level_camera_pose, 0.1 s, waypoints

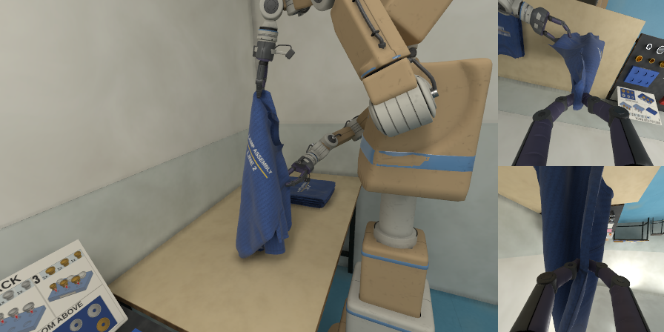R 109 381 911, -70 30 -65, 68 0 -74, 0, tips 0 -4 147, 0 12 147. L 31 38 846, -21 97 11, -23 6 -97, 1, tips 0 7 146, 0 -11 147. Base. Camera 692, -3 31 95, 100 9 0
R527595478430530435568500426000t500500500i500500500 L508509462479597511477506403001t500500500i500500500 B500500500

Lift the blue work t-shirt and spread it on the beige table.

R532588484430535437567500426000t500526483i500463477 L503509462475596513479508403000t500475486i500536477 B500501500
